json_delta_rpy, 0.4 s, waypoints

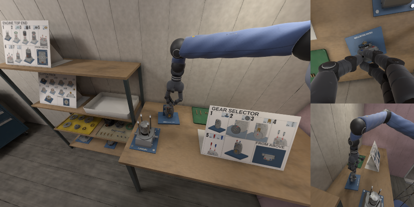R 742 58 998, -1 1 -100, 14 99 1, 0, tips 0 -10 176, 15 11 179, -15 4 176. Base. Camera 141 20 1452, 76 21 -62, 27 -96 0

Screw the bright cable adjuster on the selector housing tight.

{"arm": {"position": {"x": -3.3, "y": -4.4, "z": 0.5}, "rotation": {"roll": -0.2, "pitch": 0.4, "yaw": -38.2}, "thumb": {"thumb_x": 0.0, "thumb_y": -0.9, "thumb_z": 0.0}, "index": {"index_x": 0.0, "index_y": 1.1, "index_z": 0.0}, "middle": {"middle_x": 0.0, "middle_y": 1.0, "middle_z": 0.0}}}
